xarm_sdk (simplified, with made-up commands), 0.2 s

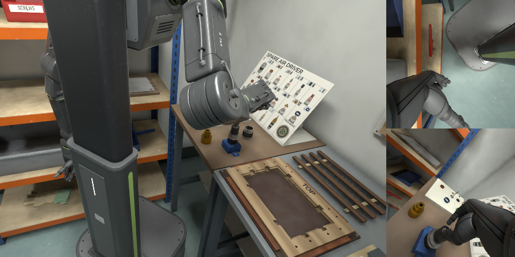R 225 -309 923, 9 5 -99, 77 63 10, 5, tips 12 26 104, 13 53 106, 6 35 61, -8 34 55, -18 33 49. L -112 273 585, -81 -5 -58, -56 -18 81, 81, tips 13 10 103, 18 -89 104, 3 -90 105, -11 -90 102, -24 -88 86. Base. Camera -521 -512 1375, 75 37 -55, 49 -87 9
right.set_servo_cartesian([225.3, -308.6, 923.4, 174.1, 1.4, 129.4])
right.set_gripper_position(54)
right.move_thumb(12.3, 26.4, 104.2)
right.move_index(12.9, 52.7, 105.7)
right.move_middle(5.5, 35.4, 60.8)
right.move_ring(-8.1, 33.8, 55.0)
right.move_little(-18.2, 33.0, 49.5)
left.set_servo_cartesian([-111.8, 273.1, 584.7, 125.8, 6.8, -81.4])
left.set_gripper_position(850)
left.move_thumb(12.6, 10.5, 103.3)
left.move_index(17.7, -89.1, 104.2)
left.move_middle(3.4, -89.6, 105.2)
left.move_ring(-10.5, -90.1, 102.1)
left.move_little(-23.7, -87.9, 85.7)
base.move(0.0, 0.0, 0.0)

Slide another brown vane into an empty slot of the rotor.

right.set_servo_cartesian([225.3, -308.3, 931.3, 174.2, 1.4, 129.4])
right.set_gripper_position(60)
right.move_thumb(12.3, 25.9, 104.3)
right.move_index(12.8, 52.6, 105.7)
right.move_middle(5.5, 36.5, 61.4)
right.move_ring(-8.1, 33.7, 54.6)
right.move_little(-17.9, 32.9, 49.3)
left.set_servo_cartesian([-111.7, 272.9, 584.8, 125.7, 6.8, -81.4])
left.move_thumb(12.6, 10.4, 103.3)
left.move_index(17.7, -89.0, 104.2)
left.move_middle(3.4, -89.5, 105.2)
left.move_little(-23.6, -87.9, 85.7)
base.move(-0.1, 0.0, 0.0)
